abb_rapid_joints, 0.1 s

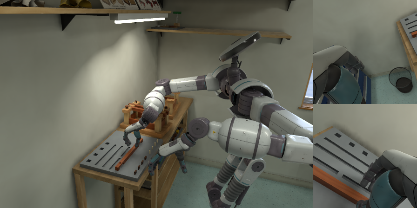R joints 91 28 -92 108 39 -94 102, 678 5 97, -1 0 -100, 94 -35 0, 31, tips 21 32 153, 30 84 154, 5 84 154. L joints 105 104 -88 131 72 -58 32, 479 496 266, 0 0 -100, -100 0 0, 119, tips 22 14 152, 30 -130 154, 6 -130 154. Torso joints 528. Base. Camera 563 1358 920, -2 -93 -37, -100 2 2
T_ROB_R: MoveAbsJ [90.6,27.8,-92.1,108.0,38.5,-93.5,101.6], vmax, fine, tool0;
T_ROB_R: g_MoveTo 31.4;
T_ROB_R: Set_thumb [20.9,32.0,152.8];
T_ROB_R: Set_index [30.3,83.8,154.3];
T_ROB_R: Set_middle [5.3,83.8,154.2];
T_ROB_L: MoveAbsJ [105.1,104.3,-88.3,131.1,72.2,-58.3,32.0], vmax, fine, tool0;
T_ROB_L: g_MoveTo 119.0;
T_ROB_L: Set_thumb [21.5,13.6,151.9];
T_ROB_L: Set_index [29.9,-129.6,153.6];
T_ROB_L: Set_middle [5.8,-130.2,154.5];
Set_torso [527.9];
Set_base [0.0,0.0,0.0];

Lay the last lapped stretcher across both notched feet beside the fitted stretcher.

T_ROB_R: MoveAbsJ [89.7,25.4,-92.5,105.6,37.4,-92.9,102.2], vmax, fine, tool0;
T_ROB_R: g_MoveTo 31.5;
T_ROB_R: Set_thumb [21.0,31.9,152.9];
T_ROB_R: Set_index [30.2,83.1,154.2];
T_ROB_R: Set_middle [5.3,83.8,154.1];
T_ROB_L: MoveAbsJ [105.1,104.3,-88.3,131.2,72.1,-58.3,32.1], vmax, fine, tool0;
